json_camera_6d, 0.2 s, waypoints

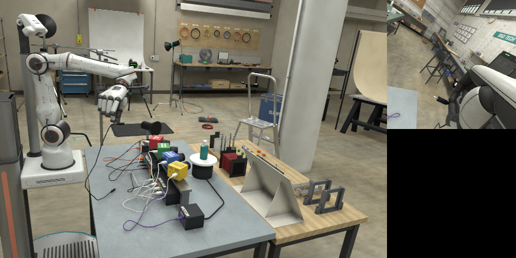R -354 -19 1300, -12 99 -3, -10 -4 -99, 0, tips 20 57 156, 27 74 157, 9 62 99, -14 58 88, -30 56 80. Base. Camera 836, 8 -95 -31
{"arm": {"position": [-0.354, -0.019, 1.300], "rotation": [0.988, 0.116, -0.100, -0.095, -0.043, -0.995], "gripper": 0.000, "thumb": [0.020, 0.057, 0.156], "index": [0.027, 0.074, 0.157], "middle": [0.009, 0.062, 0.099], "ring": [-0.014, 0.058, 0.088], "little": [-0.030, 0.056, 0.080]}, "base": [0.000, 0.000, 0.000]}

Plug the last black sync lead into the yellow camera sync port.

{"arm": {"position": [-0.354, -0.019, 1.300], "rotation": [0.988, 0.117, -0.100, -0.095, -0.043, -0.995], "gripper": 0.000, "thumb": [0.025, 0.064, 0.152], "index": [0.027, 0.069, 0.154], "middle": [0.009, 0.062, 0.100], "ring": [-0.014, 0.058, 0.088], "little": [-0.030, 0.056, 0.080]}, "base": [0.000, 0.000, 0.000]}
